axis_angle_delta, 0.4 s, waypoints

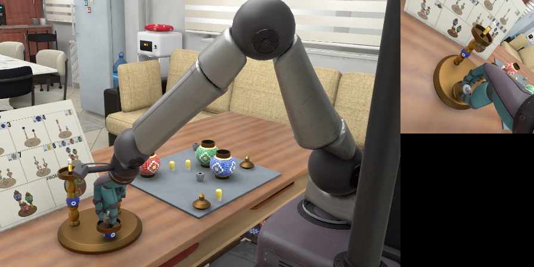R 488 263 74, 0 0 -100, 97 -24 0, 17, tips 11 31 124, 25 61 125, 6 64 126, -9 40 61, -21 39 55. Base. Camera -219 772 566, 61 -73 -31, -76 -65 2

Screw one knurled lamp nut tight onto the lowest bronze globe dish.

position: 0.0 -0.1 0.0; rotation: -0.01 0.00 -1.00 30.7; gripper: 0.1; thumb: 0.9 2.6 -1.0; index: -0.3 -1.2 -0.5; middle: 0.0 -1.5 -0.7; ring: -0.1 0.0 -0.4; little: 0.0 0.1 -0.3
base: 0.0 0.0 0.0
